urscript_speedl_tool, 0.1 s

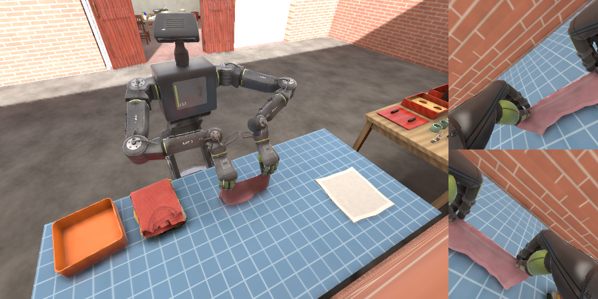R 27 698 534, 4 100 -7, 43 -8 -90, 0, tips 15 37 126, 21 50 126, 4 51 126, -12 47 121, -28 49 109. L 180 697 604, 3 100 -6, -44 6 90, 0, tips 15 -39 126, 22 -53 126, 3 -51 126, -13 -47 121, -28 -49 109. Base. Camera 1607, 0 68 74, 100 0 0

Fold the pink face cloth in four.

speedl(in_tool([-0.033, 0.075, -0.035, -0.11, -0.01, 0.00]), a=5) # right
rq_move(254) # right
set_thumb([0.000, 0.000, 0.000]) # right
set_index([0.000, 0.000, 0.000]) # right
set_middle([0.000, 0.000, 0.000]) # right
set_ring([0.000, 0.000, 0.000]) # right
set_little([0.000, 0.000, 0.000]) # right
speedl(in_tool([0.029, -0.073, -0.028, 0.11, 0.00, 0.00]), a=5) # left
rq_move(255) # left
set_thumb([0.000, 0.000, 0.000]) # left
set_index([0.000, 0.000, 0.000]) # left
set_middle([0.000, 0.000, 0.000]) # left
set_ring([0.000, 0.000, 0.000]) # left
set_little([0.000, 0.000, 0.000]) # left
set_base([0.000, 0.000, 0.00])
